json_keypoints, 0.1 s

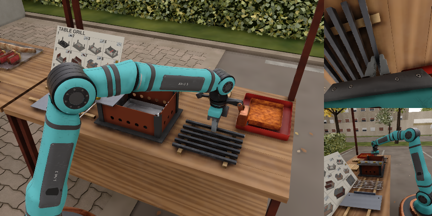R 742 -300 31, 0 -1 -100, 96 26 0, 11. Base. Camera -106 -711 796, 62 52 -59, 64 -77 0
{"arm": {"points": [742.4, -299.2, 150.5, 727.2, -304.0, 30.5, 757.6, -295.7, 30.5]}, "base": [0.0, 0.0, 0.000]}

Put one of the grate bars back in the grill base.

{"arm": {"points": [741.9, -299.2, 185.0, 732.3, -302.6, 65.0, 751.7, -297.3, 65.0]}, "base": [-0.1, 0.0, 0.000]}
